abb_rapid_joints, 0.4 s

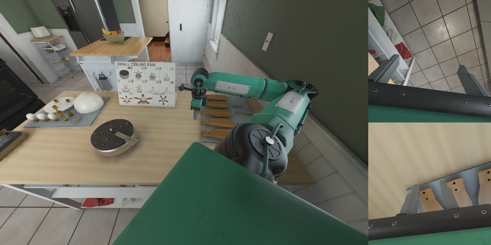R joints 106 106 -104 127 -92 93 2, 337 -522 119, 0 1 -100, 33 -94 -1, 38. L joints -12 120 26 102 121 -94 23, 479 464 367, 0 0 -100, 0 100 0, 110. Torso joints 636. Base. Head -55 45. Camera 99 -67 569, 41 -58 -71, -82 -58 0
T_ROB_R: MoveAbsJ [105.6,106.0,-103.9,127.0,-92.4,93.0,2.1], vmax, fine, tool0;
T_ROB_R: g_MoveTo 37.9;
T_ROB_L: MoveAbsJ [-11.9,120.3,25.5,101.5,121.5,-94.3,22.8], vmax, fine, tool0;
T_ROB_L: g_MoveTo 110.0;
Set_torso [635.9];
Set_base [0.0,0.0,0.0];
Set_head [-54.9,45.0];

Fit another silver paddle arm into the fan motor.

T_ROB_R: MoveAbsJ [105.3,119.1,-102.3,120.5,-95.7,94.6,-20.2], vmax, fine, tool0;
T_ROB_L: MoveAbsJ [-12.0,120.3,25.5,101.5,121.4,-94.2,22.8], vmax, fine, tool0;
